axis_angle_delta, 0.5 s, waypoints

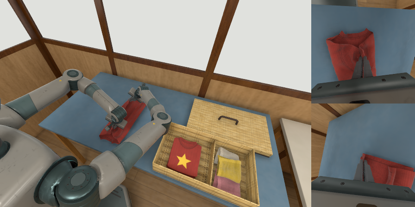R 778 39 808, 21 61 -76, 7 -79 -61, 4. L 487 7 818, 14 42 -89, -3 90 43, 4. Base. Camera 64 -476 1658, 64 26 -72, 38 -93 1

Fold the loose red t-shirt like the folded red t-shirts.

right position: -0.1 0.0 0.0; gripper: 1.9
left position: 0.0 0.0 0.0; gripper: 1.9
base: 0.0 0.0 0.0
